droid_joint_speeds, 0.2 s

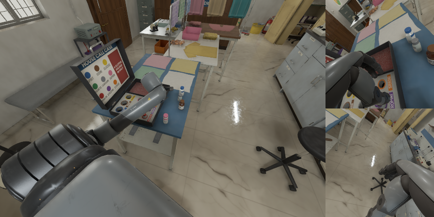R joints 69 137 -50 140 -70 56 -149, 377 -261 369, -1 -1 -100, 100 -1 -1, 96, tips 17 -13 122, 29 106 123, 6 107 125, -18 107 121. L joints 3 38 -7 117 9 -89 55, 529 381 128, 0 0 -100, -81 -59 0, 47, tips 16 -15 124, 26 -78 125, 6 -79 125, -13 -40 67. Torso joints 684. Base. Head 35 49. Camera 114 45 636, 54 38 -75, 58 -82 0

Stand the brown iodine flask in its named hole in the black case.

[0.00, 0.00, 0.00, 0.00, 0.00, 0.00, 0.00, 0.00, 0.000, 0.000, 0.000, 0.000, 0.000, 0.000, 0.000, 0.000, 0.000, 0.000, 0.000, 0.000, 0.44, -0.07, -0.33, -0.30, 0.03, 0.06, -0.11, 0.51, 0.000, 0.000, 0.000, 0.000, 0.000, 0.000, 0.000, 0.000, 0.000, 0.000, 0.000, 0.000, 0.000, 0.000, 0.000, 0.00, 0.00, 0.00]
